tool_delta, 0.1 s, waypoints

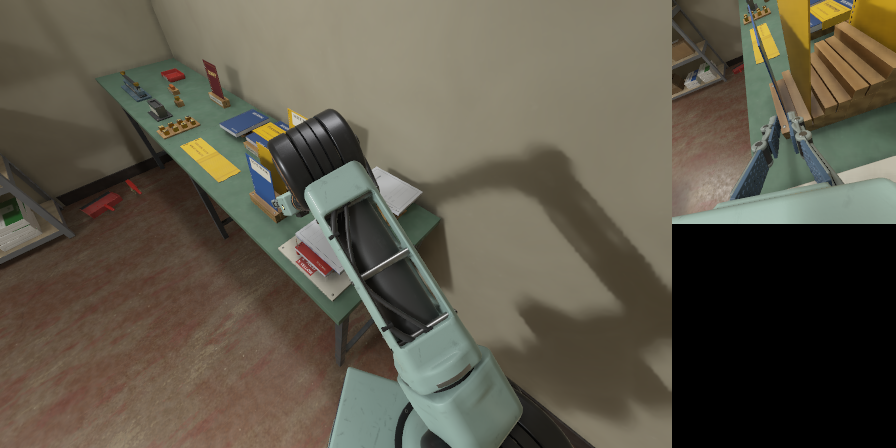R -193 638 636, -52 62 58, 77 5 64, 16. Base. Head 16 50. Camera 759, 0 77 64, 100 0 0

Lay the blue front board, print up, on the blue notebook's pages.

R503503504504494491500 B500500500 E496500
